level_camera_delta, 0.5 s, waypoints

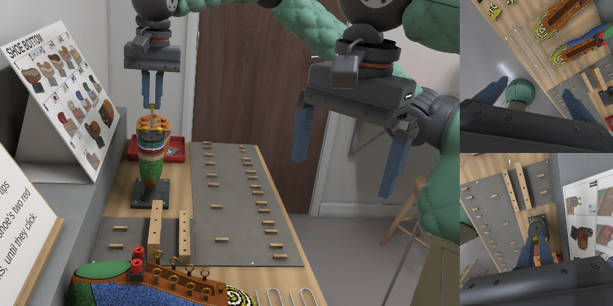R -140 264 846, 0 100 0, -99 0 -11, 13. L 158 206 462, 0 100 0, -74 0 68, 110. Camera 524, 4 40 92, 100 -10 0

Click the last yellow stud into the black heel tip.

R499515502501500500487 L499501499500500500500
